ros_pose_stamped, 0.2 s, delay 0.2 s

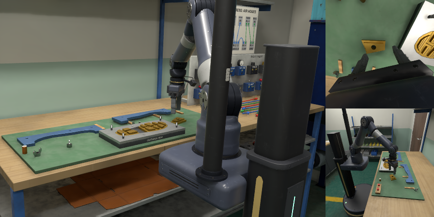R 506 -209 82, -1 0 -100, -54 84 1, 74. Base. Camera -616 796 457, 75 -62 -24, -63 -78 4
pose: {position: {x: 0.5062, y: -0.2091, z: 0.0816}, orientation: {x: 0.280, y: -0.960, z: -0.002, w: 0.003}}
gripper: {position: 0.0735}
base: {forward: 0.0000, left: 0.0000, turn_left: 0.000}

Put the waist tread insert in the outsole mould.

pose: {position: {x: 0.5101, y: -0.2264, z: 0.0746}, orientation: {x: 0.247, y: -0.969, z: 0.002, w: 0.001}}
